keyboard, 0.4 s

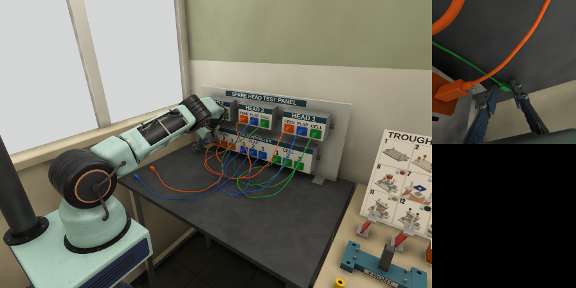R -115 546 1169, -41 82 40, -70 0 -71, 34. Base. Camera 570, -1 41 91, 100 3 0

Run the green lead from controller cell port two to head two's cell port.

> x10
